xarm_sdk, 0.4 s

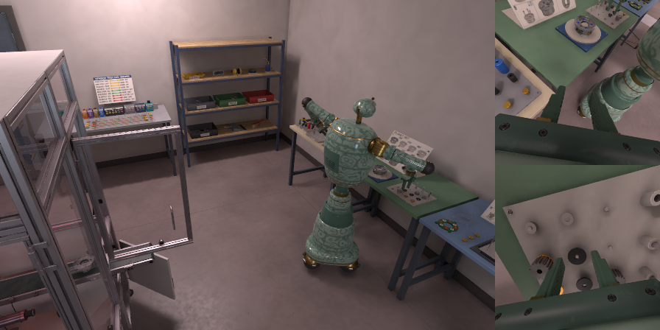R 411 -256 896, 0 0 -100, 100 -2 0, 44. L 184 463 1078, 38 -66 -65, -86 -51 0, 40. Base. Camera -1528 -1557 2198, 35 80 -49, 92 -40 0
right.set_servo_cartesian([410.8, -256.4, 895.7, -179.9, 0.0, 88.6])
right.set_gripper_position(341)
left.set_servo_cartesian([183.7, 463.2, 1078.4, 179.8, -49.7, -59.5])
left.set_gripper_position(308)
base.move(0.0, 0.0, 0.0)

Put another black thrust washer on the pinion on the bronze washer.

right.set_servo_cartesian([410.4, -259.0, 879.1, -179.9, 0.0, 88.6])
left.set_servo_cartesian([183.5, 463.3, 1078.6, 179.9, -49.7, -59.5])
